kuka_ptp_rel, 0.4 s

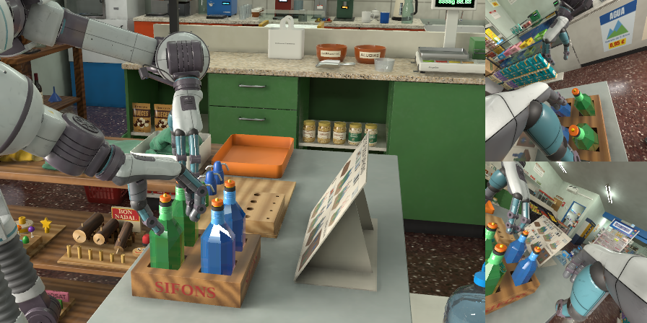R joints 41 105 -64 129 2 -9 83, 481 -446 255, 30 10 -95, 89 32 32, 49, tips 22 23 153, 30 93 154, 6 93 154. L joints 78 25 -77 115 70 -72 10, 488 -136 263, -6 14 -99, -21 97 15, 119, tips 22 13 152, 34 -129 154, 9 -130 154. Torso joints 554. Camera 538 -1571 743, 6 95 -32, 100 -6 1

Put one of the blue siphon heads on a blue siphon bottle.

R: PTP_REL {A1 -0.08, A2 0.03, A3 0.10, A4 0.14, A5 0.05, A6 -0.15, A7 -0.04}
R: GRIP(49.7)
L: PTP_REL {A1 -0.13, A2 2.30, A3 0.83, A4 1.07, A5 1.22, A6 0.26, A7 -1.33}
L: GRIP(105.0)
L: SET_thumb({thumb_x -0.2, thumb_y -11.5, thumb_z 2.0})
L: SET_index({index_x -0.1, index_y 7.5, index_z 0.5})
L: SET_middle({middle_x -0.3, middle_y 9.4, middle_z 0.6})
